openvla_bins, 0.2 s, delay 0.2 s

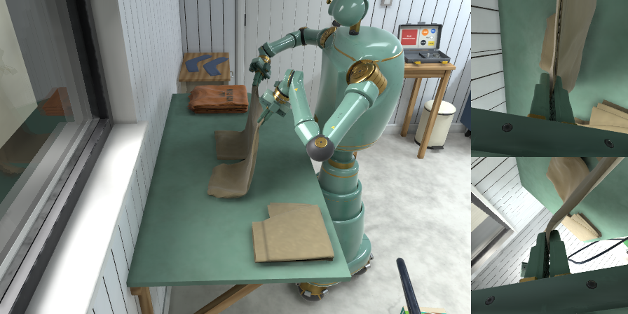R 95 -341 1836, -29 86 -42, 57 51 64, 4. L 102 -144 1550, -53 66 53, 83 52 19, 3. Base. Camera 1039, 0 -83 -55

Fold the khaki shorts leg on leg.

128 128 128 128 128 128 14 128 128 128 128 128 128 0 128 128 128
